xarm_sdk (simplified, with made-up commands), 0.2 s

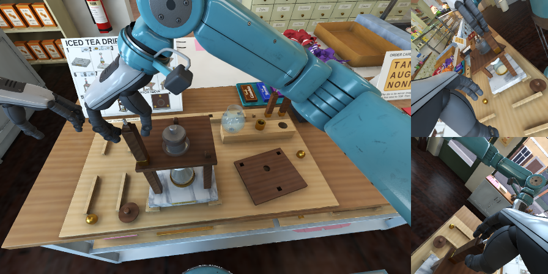R 387 108 1067, 0 -1 -100, -1 100 -1, 35, tips 15 22 124, 24 72 126, 6 72 125. L 469 304 1003, 0 0 -100, -26 96 0, 66, tips 15 -6 124, 24 -87 125, 6 -87 125. Base. Camera 159 -7 1318, 63 -6 -78, -10 -100 0
right.set_servo_cartesian([387.2, 108.5, 1066.8, -179.6, -0.2, -179.5])
right.set_gripper_position(311)
right.move_thumb(15.1, 21.7, 124.2)
right.move_index(24.1, 71.8, 125.7)
right.move_middle(6.1, 71.9, 125.1)
left.set_servo_cartesian([468.9, 303.7, 1002.6, 180.0, 0.2, -164.7])
left.set_gripper_position(588)
left.move_thumb(14.7, -5.7, 124.3)
left.move_index(23.7, -87.2, 125.4)
left.move_middle(6.4, -87.0, 125.2)
base.move(0.0, 0.0, 0.0)

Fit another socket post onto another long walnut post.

right.set_servo_cartesian([387.7, 108.0, 1103.9, -179.7, -0.2, -179.7])
right.set_gripper_position(312)
right.move_thumb(15.3, 21.4, 124.2)
right.move_index(24.0, 71.9, 125.7)
right.move_middle(6.0, 72.1, 125.0)
left.set_servo_cartesian([468.8, 303.7, 1002.7, 180.0, 0.2, -164.7])
left.set_gripper_position(587)
left.move_thumb(14.8, -5.4, 124.3)
left.move_index(23.6, -86.8, 125.4)
left.move_middle(6.3, -87.3, 125.3)
